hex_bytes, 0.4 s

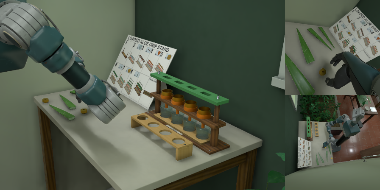R -247 519 1349, 1 100 -1, 46 0 89, 48, tips 15 16 124, 24 78 125, 6 78 125, -10 40 66, -22 39 60. Base. Camera 595, 0 35 94, 100 -1 0

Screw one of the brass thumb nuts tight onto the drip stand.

8417EF93D8008008007F7800800800800800800800800800800800800800800800800800800
